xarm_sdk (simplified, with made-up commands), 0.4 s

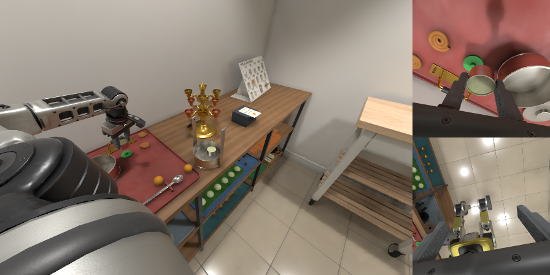R 369 -163 1254, 0 0 -100, 0 -100 0, 110. L 195 649 911, -11 24 -96, -91 -41 0, 42. Base. Head 45 38. Camera 101 61 1310, 56 56 -62, 71 -71 0
right.set_servo_cartesian([369.5, -163.0, 1253.6, 180.0, 0.0, 0.0])
right.set_gripper_position(850)
left.set_servo_cartesian([194.9, 648.7, 911.2, -179.9, 15.5, -65.7])
left.set_gripper_position(328)
base.move(0.0, 0.0, 0.0)
head.move(44.9, 38.0)

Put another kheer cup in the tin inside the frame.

right.set_servo_cartesian([369.6, -163.1, 1253.4, 180.0, 0.0, 0.0])
left.set_servo_cartesian([267.8, 562.8, 924.6, -180.0, 15.0, -63.5])
left.set_gripper_position(308)
base.move(0.1, 0.0, 0.0)
head.move(44.8, 38.0)
